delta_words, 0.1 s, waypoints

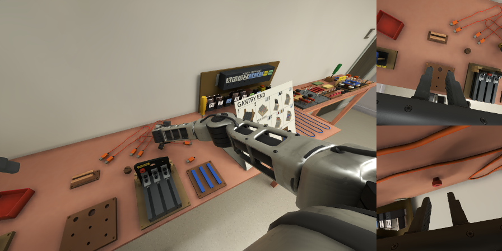R -103 487 569, 9 50 86, -99 0 10, 30. L -370 225 131, -15 93 35, 91 0 41, 25. Base. Camera 535, 0 64 77, 100 0 0

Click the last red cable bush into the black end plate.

R away 1 tipright 1 L right 0
